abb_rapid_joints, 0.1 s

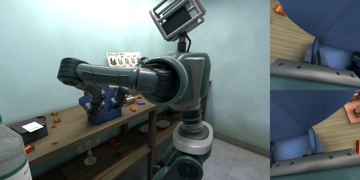R joints 92 17 -118 106 -128 77 -61, 479 -75 22, 52 -18 -84, -31 -95 1, 9. L joints 99 30 -126 105 47 -43 83, 531 91 38, 55 -20 -81, -31 -95 2, 20. Torso joints 408. Base. Camera -116 735 449, 45 -85 -27, -89 -46 0
T_ROB_R: MoveAbsJ [91.9,17.2,-118.3,106.0,-128.3,77.2,-61.0], vmax, fine, tool0;
T_ROB_R: g_MoveTo 8.9;
T_ROB_L: MoveAbsJ [99.2,30.0,-125.8,105.4,47.4,-43.3,82.9], vmax, fine, tool0;
T_ROB_L: g_MoveTo 19.7;
Set_torso [408.1];
Set_base [0.0,0.0,0.0];

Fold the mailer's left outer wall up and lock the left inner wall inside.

T_ROB_R: MoveAbsJ [91.3,16.2,-119.3,105.9,-130.5,78.1,-59.2], vmax, fine, tool0;
T_ROB_R: g_MoveTo 0.0;
T_ROB_L: MoveAbsJ [98.9,29.8,-126.2,104.8,47.2,-43.5,82.4], vmax, fine, tool0;
T_ROB_L: g_MoveTo 11.0;
Set_base [-0.1,0.1,0.0];
